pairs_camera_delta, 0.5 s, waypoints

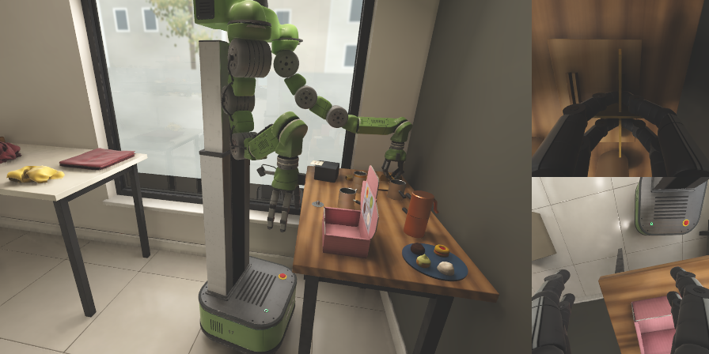R 56 110 803, -3 93 35, 36 -32 87, 126, tips 18 -74 147, 18 74 147, -18 74 147, -18 -74 147. L 630 0 1357, -2 93 36, 98 8 -16, 0, tips 18 6 147, 18 -8 147, -18 -7 147, -18 7 146. Base. Camera 1308, 3 -93 -35

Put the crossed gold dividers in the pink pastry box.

R: position x=-1 y=+0 z=+0 rotation rx=+0.0 ry=+0.0 rz=-0.1 | L: position x=-116 y=-89 z=-100 rotation rx=-0.1 ry=+0.2 rz=+0.0 thumb thumb_x=+0 thumb_y=-12 thumb_z=-5 index index_x=+0 index_y=+17 index_z=-8 middle middle_x=+0 middle_y=+17 middle_z=-8 ring ring_x=+0 ring_y=-15 ring_z=-7 | base forward=+0 left=+0 turn_left=+0.0
